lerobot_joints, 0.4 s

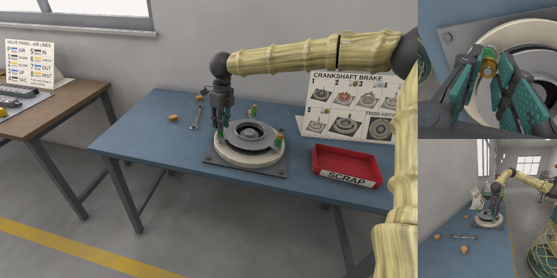R joints 122 43 53 98 -69 -75 -168, 776 -258 144, 0 -1 -100, 53 -85 1, 21. Torso joints 567. Base. Camera 132 -25 608, 75 -22 -62, -28 -96 0
{"j1.pos": 122.3, "j2.pos": 43.3, "j3.pos": 53.2, "j4.pos": 98.1, "j5.pos": -68.8, "j6.pos": -74.9, "j7.pos": -167.8, "grip.pos": 19, "t1.pos": 567.4, "forward.pos": 0.0, "left.pos": 0.0, "turn_left.pos": 0.0}

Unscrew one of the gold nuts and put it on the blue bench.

{"j1.pos": 122.1, "j2.pos": 43.3, "j3.pos": 53.2, "j4.pos": 97.9, "j5.pos": -68.5, "j6.pos": -75.1, "j7.pos": -169.4, "grip.pos": 28, "t1.pos": 567.3, "forward.pos": 0.0, "left.pos": 0.0, "turn_left.pos": 0.0}
